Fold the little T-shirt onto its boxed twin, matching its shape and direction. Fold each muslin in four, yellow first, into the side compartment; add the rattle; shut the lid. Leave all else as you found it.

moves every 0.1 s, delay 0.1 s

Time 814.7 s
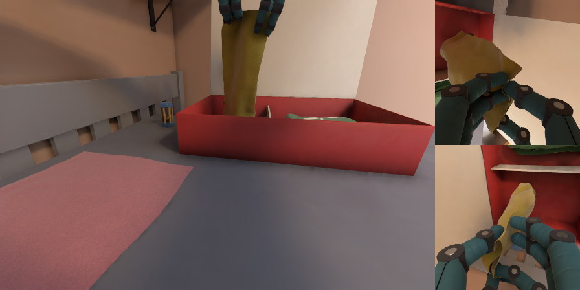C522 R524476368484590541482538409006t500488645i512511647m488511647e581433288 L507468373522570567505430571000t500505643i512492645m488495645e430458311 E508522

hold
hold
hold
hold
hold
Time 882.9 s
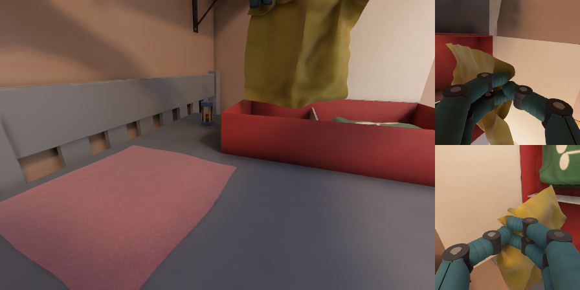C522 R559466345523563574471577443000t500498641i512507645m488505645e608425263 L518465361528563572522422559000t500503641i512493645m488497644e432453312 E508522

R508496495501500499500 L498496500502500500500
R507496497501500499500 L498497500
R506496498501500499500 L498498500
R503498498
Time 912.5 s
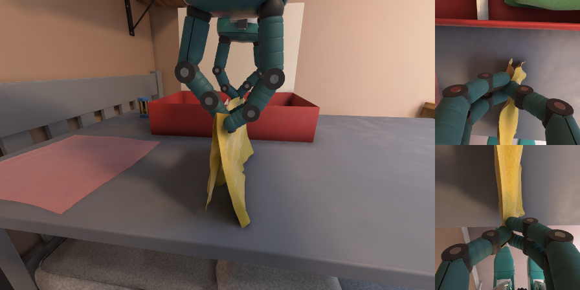C522 R502510300494600501599506485000t500496642i512506644m488507645e579444290 L509509346495600503599505484000t500504642i512495644m488494644e446463312 E508522

R500492501500500501500 L500491503501500501500
R500495501
L500499500
hold
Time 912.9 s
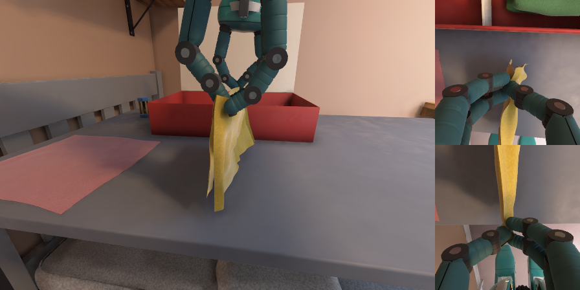C522 R502507300493600501599507485000t500496642i512506644m488507645e580443290 L509505347494600504599507484000t500504642i512495644m488494644e447461312 E508522

hold
hold
hold
hold
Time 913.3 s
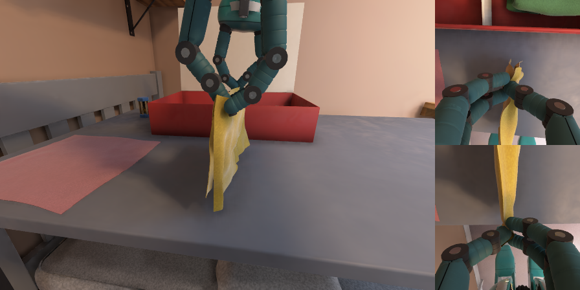C522 R502508300493600501599507485000t500496642i512506644m488507645e580443290 L509505347494600504599507484000t500504642i512495644m488494644e447461312 E508522

hold
hold
hold
hold
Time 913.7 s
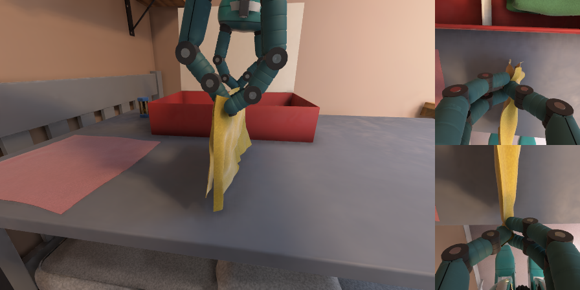C522 R502508300493600501599507485000t500496642i512506644m488507645e580443290 L509505347494600504599507484000t500504642i512495644m488494644e447461312 E508522

hold
hold
hold
hold
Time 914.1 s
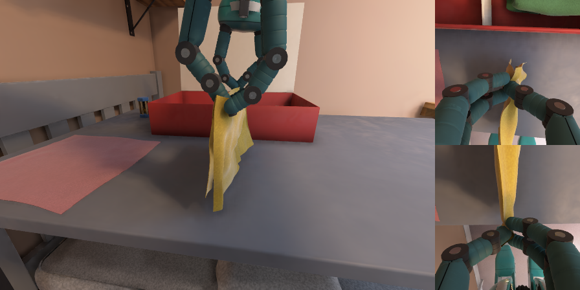C522 R502508300493600501599507485000t500496642i512506644m488507645e580443290 L509505347494600504599507484000t500504642i512495644m488494644e447461312 E508522

R504502499501500502500 L503502500501500501500
R507504499501500503500 L507504500501500503500
R509506499501500503500 L510505500502500503500
R510507498500500503500 L510506500502499503500
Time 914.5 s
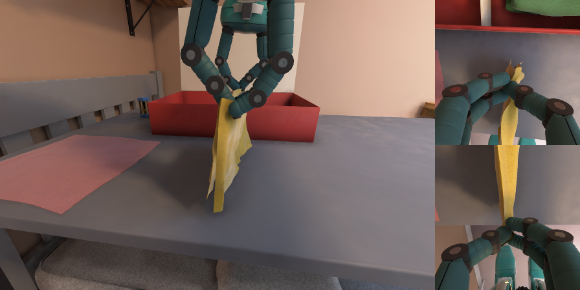C522 R505509300490599502598510485000t500496642i512506644m488507645e584445289 L511507347491599505598510484000t500504642i512495644m488494644e450461311 E508522

R510507498500501504500e516502494 L509507499502499504500
R510508499501501504500e516504494 L509508499502500504500
R511509499501500503500e517505494 L510509498502500503500
R511509499500500503500e516507494 L511509499502500502500
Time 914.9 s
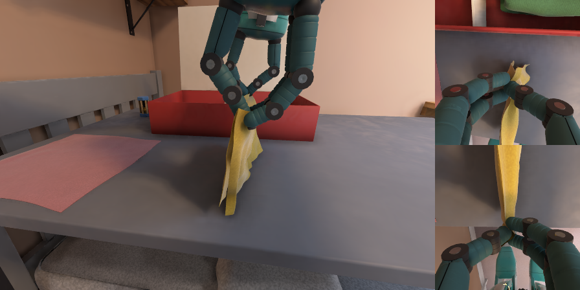C522 R507511297485599503598515484000t500496642i512506644m488507645e590445284 L513509344486599508598515485000t500504642i512495644m488494644e455461308 E508522

R511511498500500503500 L512511498502500503500
R511511498501500503500 L512511498502500503500
R512512498500500503500t500515492 L512513497502500503500
R512511499500500502500 L512512498502500502500
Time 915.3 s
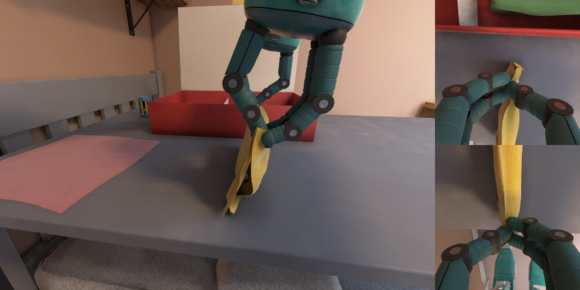C522 R514517298480598503597520484000t500496642i512506644m488507645e598450284 L520515346482598511597520486000t500504642i512495644m488494644e463464309 E508522

R512512498500500502500 L513512498501500502500
R512512498i500487494 L513512498501500501500
R513512498501500501500t500515491 L513512497501500501500
R513511498501500501500m500486494 L512512497501500501500
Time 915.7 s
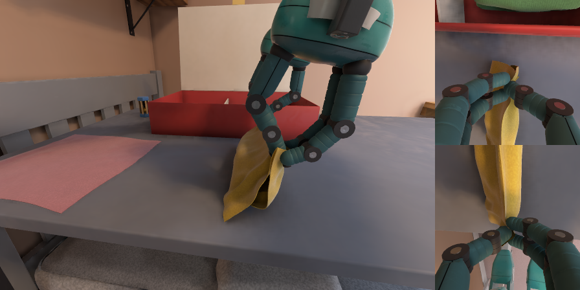C522 R517521295478598503596522484000t500496642i512506644m488507645e602453278 L524519343480597512597522486000t500504642i512495644m488494644e469465304 E508522

R513511498500500502500 L513511498501500501500
R513511498 L514511498501500501500
R513511498 L514511498
R512511498500500499500 L513511498500500499500
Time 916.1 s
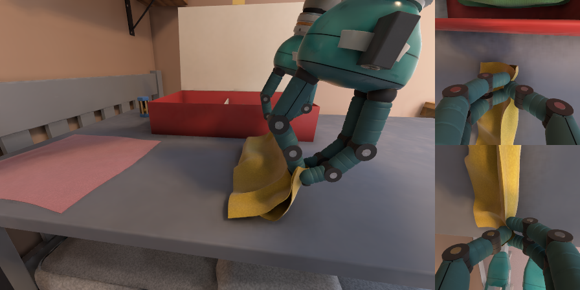C522 R522526294476597504596524485000t500496642i512506645m488507645e608455274 L529524342478597513596524487000t500504642i512495644m488494644e476468301 E508522

R512510498500500498500t500516491 L512510498
R512510498 L512510498499500498500
R512509498500500498500 L512509498
R512508498m500486493e505499495 L512508498499500498500
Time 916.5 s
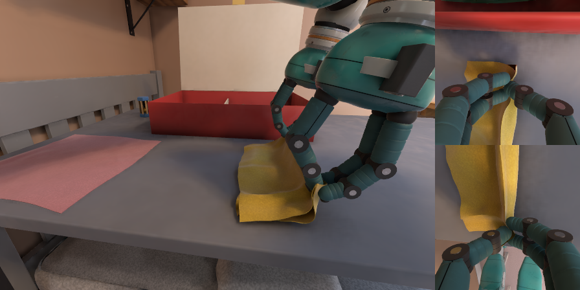C522 R528530293479598504596522485000t500496642i512506645m488507645e611457272 L535529341480597511597521487000t500504642i512495644m488494644e482470298 E508522

R511507498499500497500 L511507498499500497500
R510506499499500496500 L510506499498500496500
R509504499500500496500 L509504499498501496500
R509505499500500496500 L508504499498501497500
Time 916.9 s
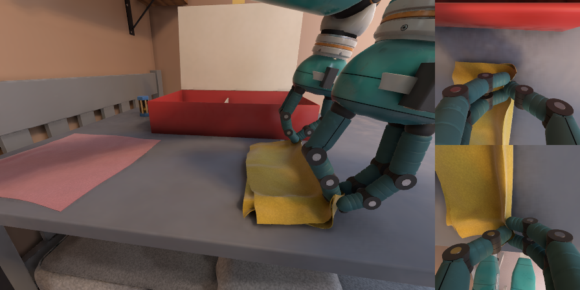C522 R532532293483598503597518484000t500496642i512506645m488507645e612456271 L539530340484598509598517486000t500504642i512495644m488494644e485471296 E508522

R508504499499500496500 L507504499498500497500
R506503499499500497500 L507503499498500497500
R503502499500500498500 L504502499499500498500
hold
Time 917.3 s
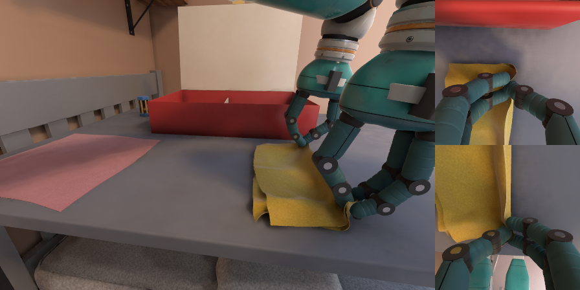C522 R536534292487599502598513484000t500496642i512506645m488507645e612456271 L542532340489599507598512485000t500504642i512495644m488494644e487471294 E508522

R500500500
hold
Li500512495
R501500500t500511494i500491496m500490495 Lt500490495i500508497m500509497
Rt500499500i500499500m500499499 L500500500500500499500t500501500i500500501m500500501
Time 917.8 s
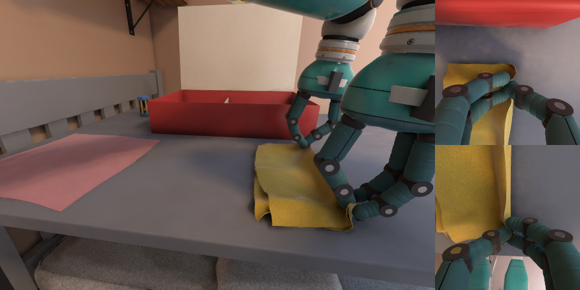C522 R536534292488599502598512484000t500496643i512506645m488507645e612456271 L543532340489599507598512485000t500505643i512495644m488494645e487471294 E508522

R501501500t500492503i500505502m500505502 L501501500500500498500t500508503i500494502m500494502
R501501500t500489503i500508502m500507502 L501501500499500498500t500511503i500491502m500491502
R502501500t500488503i500509502m500508502 L502501500499500498500t500511503i500491502m500491502
R502501499t500493501i500505500m500505500 L502501500500500498500t500506501m500495501
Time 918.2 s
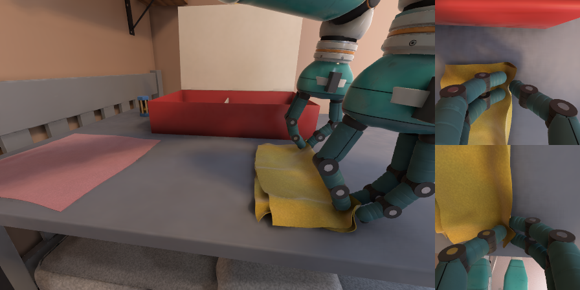C522 R537534292488599503598512484012t500485646i512514647m488514647e612456270 L543532340492599506598509485012t500515646i512486647m488486647e486472295 E508522

Rt500496500i500503500m500504500 L502501500500500498500t500503500i500496500m500497500
R501501500t500497500i500503500m500503500 L501501500500500498500t500503500i500497500m500497500
R502501500i500503500m500503500 L501501500500500498500i500497500m500497500
R503501500 L502501500500500498500t500502500
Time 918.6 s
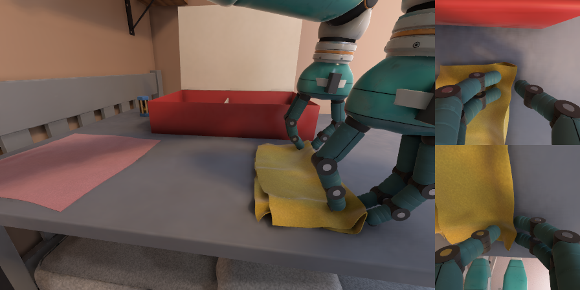C522 R537535292488599502598512484018t500482646i512517647m488517647e613456270 L544533340495600506599506485018t500518646i512483647m488484647e484472296 E508522

R508500499499500498500 L507501499500500495500
R514500498499500496500 L513500498500500492500
R517499498499501496500 L515499497499499492500
R516496497499503496500 L514497496499498492500
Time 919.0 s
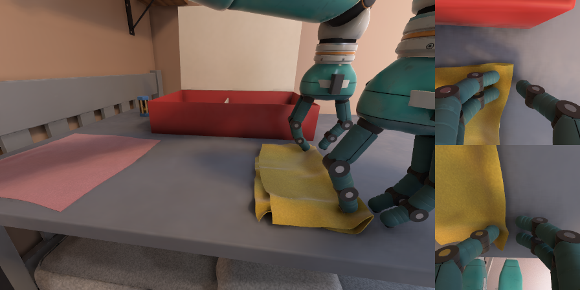C522 R542535291492600501598508484019t500481646i512518646m488518647e615456268 L549533339504600506599497485020t500519646i512482647m488482647e482473297 E508522

R514490497499505496500 L512491495499495492500
R511485499499507497500 L508486496499493493500
R507485501499510498500 L503485496498491495500
R502488501499511498500e500491499 L497487496498489498500
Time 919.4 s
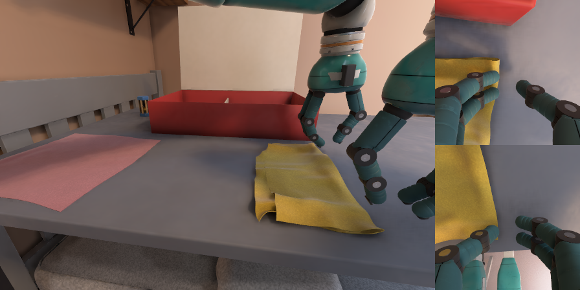C522 R547529291496600501596504473019t500481646i512518646m488518647e617452265 L552528337513599505599487495020t500519646i512482647m488482647e479472300 E508522

R500489502499511499500e497492501 L491489496498488500500
R499489503499512499500e498493501 L487489496498488500500
R499491504500513499500e496493502 L484490495497488499500
R498490505500513499500e495493503 L483489495497487499500
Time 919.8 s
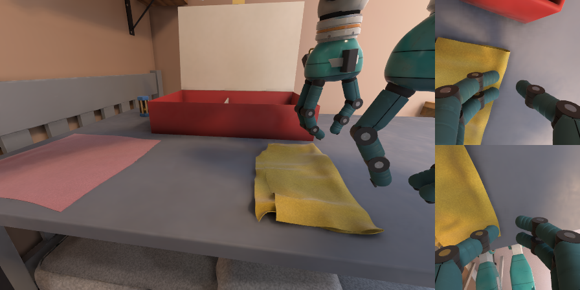C522 R547524292498600501589502454019t500481646i512518646m488518647e616449265 L546522335513599504598486516020t500519646i512482647m488482647e471471303 E508522

R499493504499513499500 L481492494497487500500
R499495504499513499500 L481494494498487500500
R499496505500513499500 L483495495498487500500
R498498505500513499500 L484498495497487500500
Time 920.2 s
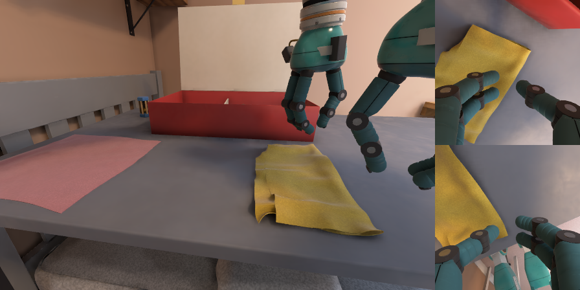C522 R547523294499600500580500439019t500481646i512518646m488518647e614448266 L539520332513599504593487533020t500519646i512482647m488482647e462471306 E508522

R498499506500514500500 L485499495497487500500e485507504
R498500507500514501500t500499500i500501500m500501500 L485500495498486501500t500501500i500499500m500499500
R498500507499514501500 L485501496498486501500
R498500507499514501500t500498500i500502500m500502500 L485500496498486500500t500502500i500498500m500498500
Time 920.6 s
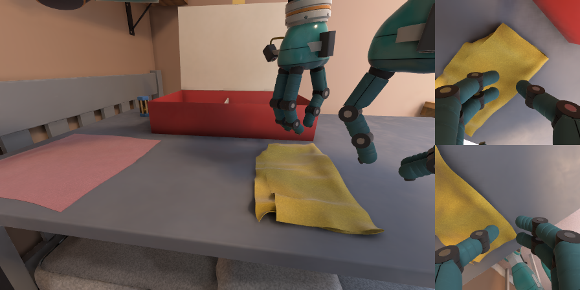C522 R546522297498600499563500423021t500480646i512518647m488518647e613448268 L532520330512599503583488554021t500520646i512481647m488482647e455473308 E508522

R498501508500513501500 L485501496497487500500
R497501508500513501500t500498500i500502500m500502500 L486500496497487501500t500502500i500498500m500497500
R497500509500514502500i500502500 L487500496498486501500
R497500509500514502500t500498500i500502500m500502500 L486501496498486501500t500502500i500498500
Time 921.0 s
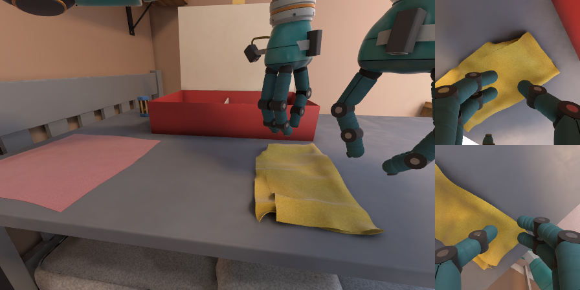C522 R544522301496600500546502411025t500478646i512520647m488520647e612449269 L526520328511599502570491570025t500522646i512479647m488479647e449475309 E508522

R496500509500513501500i500502500e495497504 L486501496498487501500
R496500510500513501500t500498500i500502500m500502500 L488501496498487501500t500502500i500498500m500498500
R496500510500513501500m500502500 L489501495498487500500
R497501509499513501500 L489502495498488500500
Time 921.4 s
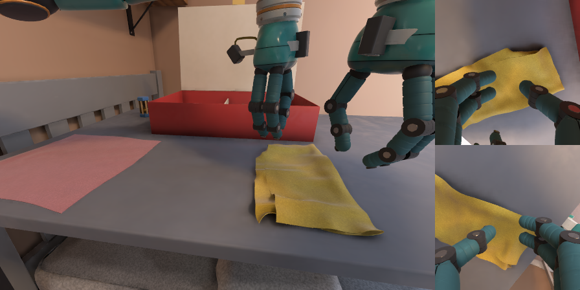C522 R543523305495600500528502404029t500476646i512522647m488522647e610449270 L521521326510600502555493583029t500524646i512478647m488477647e444476309 E508522

R496501510499512501500 L490501495498488500500
R496501510500512501500 L491501495498488501500
R497501509500512501500 L492501494498488501500
R497501509500511501500 L494502494498489500500
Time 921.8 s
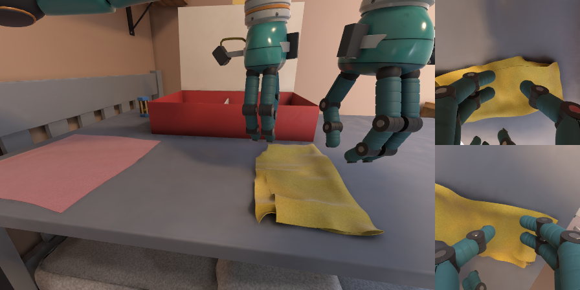C522 R541523309493600500512501401029t500476646i512523647m488523647e609450272 L517521324509600501542496591029t500524646i512477647m488477647e440477309 E508522

R496503509500511501500 L494503494498489500500
R496505510499511501500 L494504494498489501500
R497507510499510501500 L495506494498490501500
R497507510500509501500 L496507494498491500500
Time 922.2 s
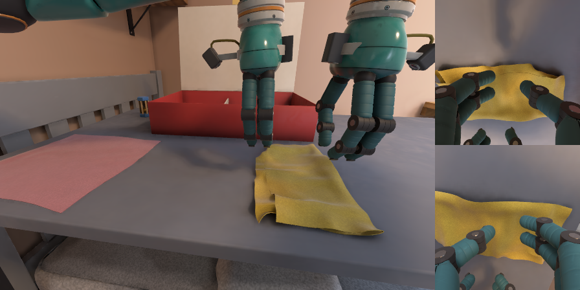C522 R540526313492600501494500400029t500476646i512523647m488523647e607451274 L514524321508600499525499597030t500524646i512477647m488477647e438479309 E508522

R496507509500509500500 L496507494498491500500
R497506508499509500500 L496506495499492500500
R498504505 L497504497499495500500
hold
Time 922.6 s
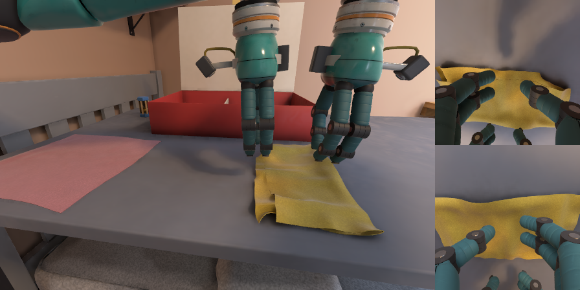C522 R538528316492600500485499401029t500476646i512523647m488523647e605453276 L513526320509600498515500599030t500524646i512477647m488477647e436481308 E508522

hold
hold
R501502500t500498500i500502500m500502500 L502502500t500502500i500498500m500498500
R502504500501501501500 L504504500
R503506500i500502500 L505506499
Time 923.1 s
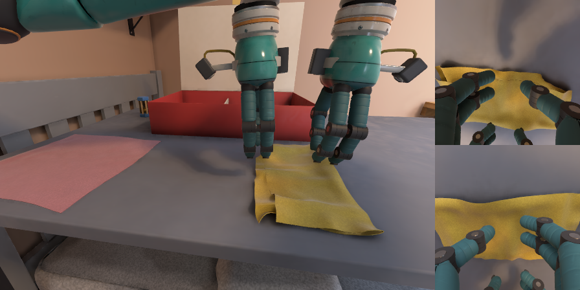C522 R539529316491600501484500401032t500475646i512524647m488524647e605454276 L514527320509600498516500599032t500525646i512476647m488476647e436482308 E508522

R503506500 L506507499
R502507499 L507508499501500499500
R503507499 L507509499
R503507499501500501500 L506508499500500499500
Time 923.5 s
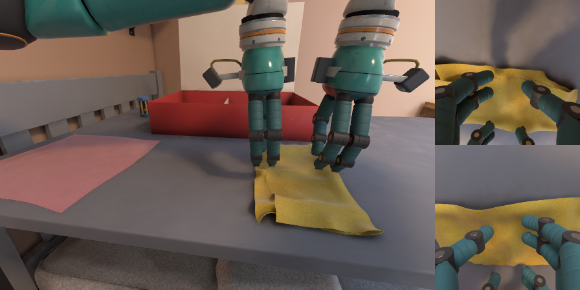C522 R540531316491600501484500401033t500474646i512525647m488525647e606455276 L517530319509600499516500599033t500526646i512476647m488475647e438483308 E508522

R503507500 L506507500
R503506500 L506507499
R502505500 L504506499
L502503500
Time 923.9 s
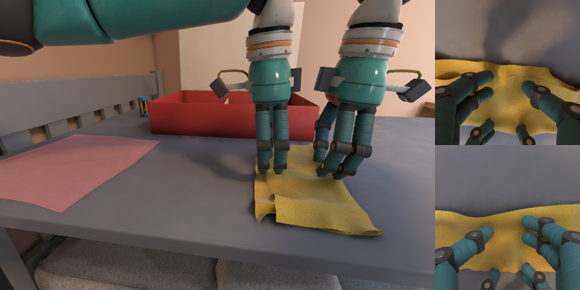C522 R541534316490599502484501401033t500474646i512525647m488525647e607456275 L519533319510600499515500599033t500526646i512475647m488475647e440485307 E508522

hold
hold
R500500500 L500501500
R502503500 L499503499500500499500
R503506500499500501500 L498506499
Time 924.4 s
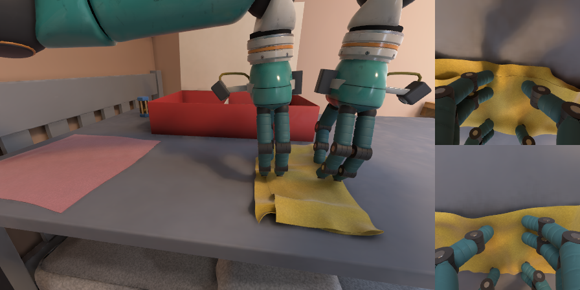C522 R542535316490599502484501401033t500474646i512525647m488525647e607457275 L519534319511599499516500599033t500526646i512475647m488475647e440485307 E508522

R502507500 L499506500
R500505500 L500504501
R499503500 L500504500
R500504500 L500504500i500499500
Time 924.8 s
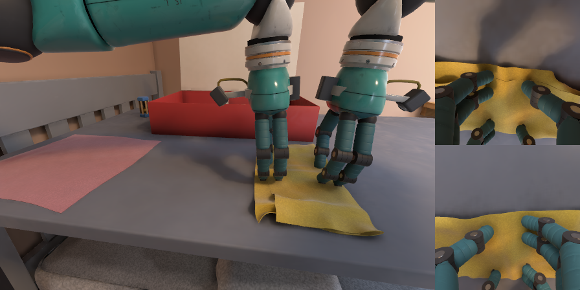C522 R542536316489599501484500401033t500474646i512524646m488525647e607458275 L519535319511599499516500599033t500526646i512476646m488475647e440486307 E508522

R500504500
Ri500501501
hold
Rt500499500
Li500498501
Rt500501500i500502501m500499500 Lt500499500m500502500
R500503501t500505499i500499500m500497499 L500503501i500501501
R500503502t500509497i500496499m500493498 L500503502t500497500i500502501m500503500
Rt500515495i500490498m500489497 Lt500493498i500504500m500505498
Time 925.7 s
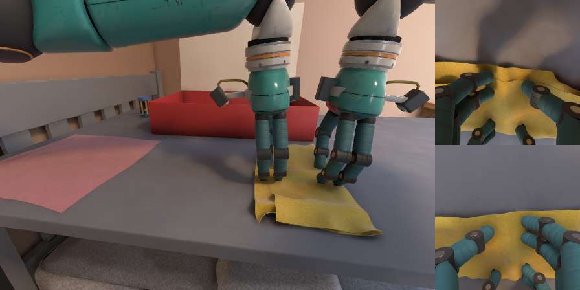C522 R542537316489599501484499401028t500478645i512524645m488522646e607458275 L519535319511599498516500599031t500525646i512475646m488477647e440486307 E508522

R501503502t500519492i500485496m500485495 L500504503t500486496i500509498m500510497
R501502503t500516494i500486497m500486496 L500503503t500480493i500515496m500516495
R500502503t500510497i500490498 L500503503t500482493i500515496m500515495
R500502502t500502501i500496500m500497500 Lt500489496m500511497
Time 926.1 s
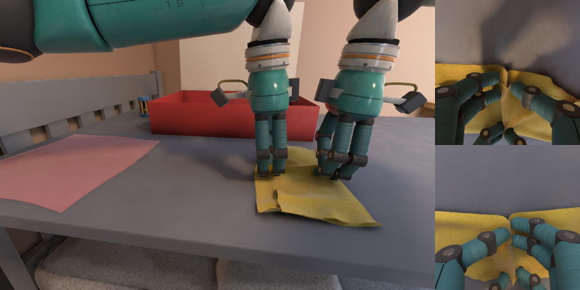C522 R542537317489599501484500401000t500494639i512511643m488509642e607458275 L519536320510599498515500599000t500506640i512488643m488491643e440486307 E508522

R500503501t500499502i500499501m500499501 L501501502t500498500i500504500m500504500
R500503501t500497503i500500502m500501502 L501502502t500501502i500500501m500501501
R501503502t500497503i500501502 L501503502t500502502i500499502m500500501
R501504502t500497502i500502502m500502502 L501504502t500503502i500498502m500499501
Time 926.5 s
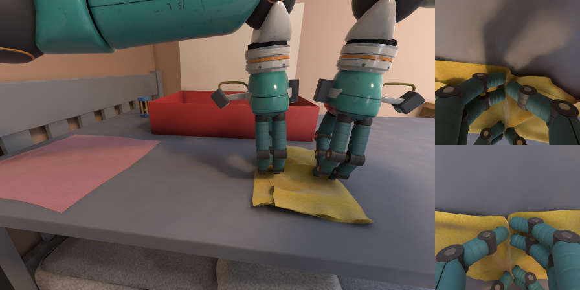C522 R542537317489599502484500401002t500491643i512511644m488510644e607459276 L519536320511599499515500599000t500507642i512490643m488491644e440487307 E508522

R500504502t500499501i500501502m500501501 L500504503t500503502
R500504502 L500504503500501500500
R501504503t500501500i500500501m500499500 L500504503t500500501i500499502m500501500
Rt500505498i500497500m500496498 L500504503t500495498i500503500m500505498
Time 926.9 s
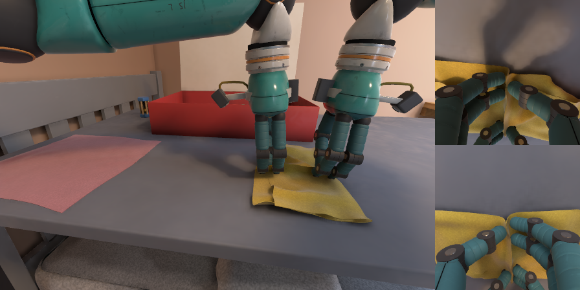C522 R547539319489599501485500401003t500491643i512511644m488510645e612460278 L524538322511599499515500599001t500508643i512489644m488491645e446488308 E508522

R501504503t500509496i500493499m500492497 L500504503t500490496i500507499m500509497
Rt500514493i500489497m500489495 L500503503t500487493i500510497m500512495
R501504502t500514493i500489497m500489496 L501503503t500486493i500510497m500512495
R501504502t500515492i500488496m500488495 Lt500486492i500511496m500513494
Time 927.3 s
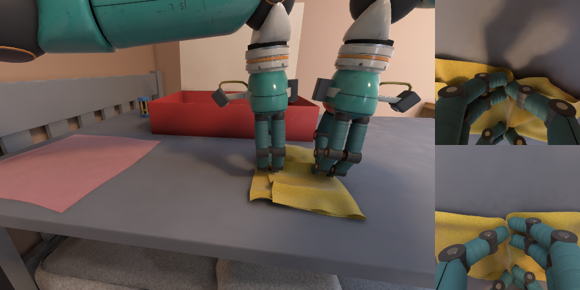C522 R542537319489599501484500401000t500494642i512509644m488508644e607459276 L519536322511599499516500599000t500506642i512493643m488493644e441486307 E508522

R501503502t500515492m500487495 L500503502t500486492
R501504502 L500504503t500486492m500513494
R501504502i500488495
Rm500487494
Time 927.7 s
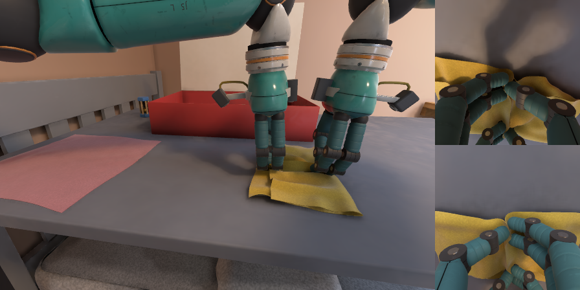C522 R542537319489599502484500401000t500494642i512508644m488507645e606459276 L520536322511599499516500599000t500505642i512493643m488493644e441486307 E508522

hold
R501504501t500516492
hold
hold
Rt500516491
Ri500487495m500486494
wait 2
R502501500 L500500501
R502497500501500499500 L500496502
R502493500 L500492501
R502490500 L500488500501499500500t500486492m500513494
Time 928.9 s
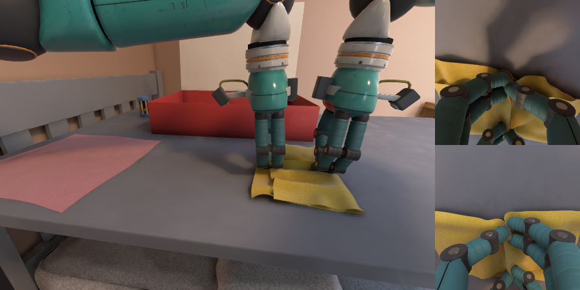C522 R543536319490599502484501401000t500494643i512507644m488507645e607458276 L520534323511599499516500599000t500505642i512495643m488493644e441485308 E508522

R501487500501500500500 L500487500
R501486500t500516491 L499486501501500500500
R501486500501500500500 L499485501501500500500
R501485500 L499484501
